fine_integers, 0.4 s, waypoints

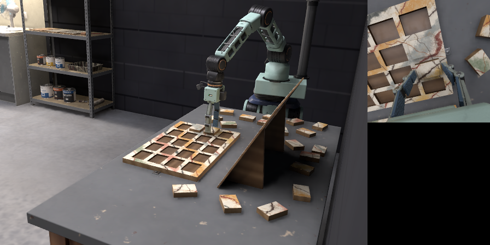R 581 -229 50, 1 0 -100, -99 14 -1, 82. Base. Camera 2089 94 599, -90 -27 -33, -30 95 4
58089,-22859,4957,-20559,23685,-81,8179,0,0,0

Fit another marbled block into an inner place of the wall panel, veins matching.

48328,-11412,7161,-20369,23898,-25,8177,-9,-3,0
